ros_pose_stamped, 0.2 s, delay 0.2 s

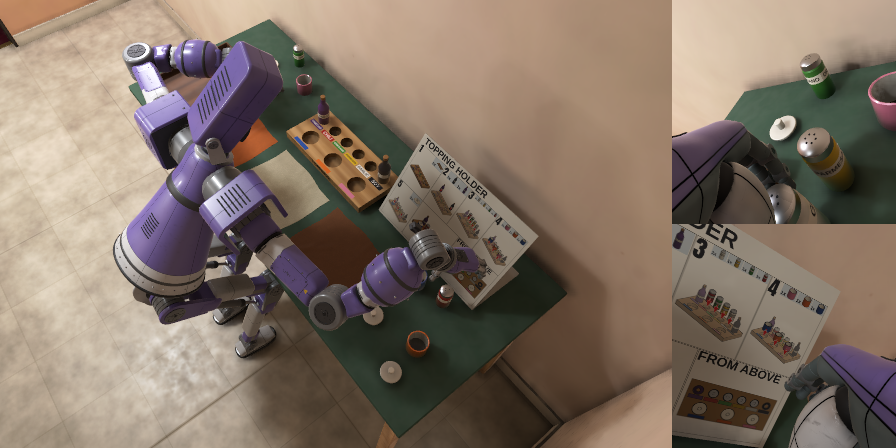R 436 -607 188, 0 0 -100, 92 -39 0, 96, tips 15 -12 123, 21 106 124, 4 106 125, -13 107 122. L 447 391 72, 0 -1 -100, -70 -71 0, 33, tips 15 -21 124, 24 -69 125, 6 -70 125, -10 -41 58. Base. Camera -140 -892 1367, 31 42 -85, 80 -60 -1
right_pose: {position: {x: 0.4364, y: -0.6065, z: 0.1882}, orientation: {x: 0.832, y: 0.554, z: -0.001, w: 0.001}}
right_gripper: {position: 0.0960}
right_thumb: {thumb_x: 0.0150, thumb_y: -0.0121, thumb_z: 0.1231}
right_index: {index_x: 0.0211, index_y: 0.1057, index_z: 0.1242}
right_middle: {middle_x: 0.0040, middle_y: 0.1063, middle_z: 0.1253}
right_ring: {ring_x: -0.0125, ring_y: 0.1067, ring_z: 0.1216}
left_pose: {position: {x: 0.4470, y: 0.3908, z: 0.0723}, orientation: {x: 0.925, y: -0.379, z: 0.003, w: 0.002}}
left_gripper: {position: 0.0333}
left_thumb: {thumb_x: 0.0147, thumb_y: -0.0213, thumb_z: 0.1239}
left_index: {index_x: 0.0235, index_y: -0.0693, index_z: 0.1252}
left_middle: {middle_x: 0.0060, middle_y: -0.0698, middle_z: 0.1252}
left_ring: {ring_x: -0.0098, ring_y: -0.0413, ring_z: 0.0575}
base: {forward: 0.0000, left: 0.0000, turn_left: 0.000}

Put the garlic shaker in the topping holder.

right_pose: {position: {x: 0.4361, y: -0.6067, z: 0.1881}, orientation: {x: 0.832, y: 0.555, z: -0.001, w: 0.000}}
right_thumb: {thumb_x: 0.0149, thumb_y: -0.0120, thumb_z: 0.1231}
left_pose: {position: {x: 0.4468, y: 0.3843, z: 0.1211}, orientation: {x: 0.923, y: -0.385, z: 0.004, w: 0.001}}
left_gripper: {position: 0.0185}
left_thumb: {thumb_x: 0.0157, thumb_y: -0.0383, thumb_z: 0.1204}
left_index: {index_x: 0.0226, index_y: -0.0627, index_z: 0.1238}
left_middle: {middle_x: 0.0060, middle_y: -0.0604, middle_z: 0.1227}
left_ring: {ring_x: -0.0098, ring_y: -0.0422, ring_z: 0.0557}
base: {forward: -0.0002, left: -0.0001, turn_left: 0.000}
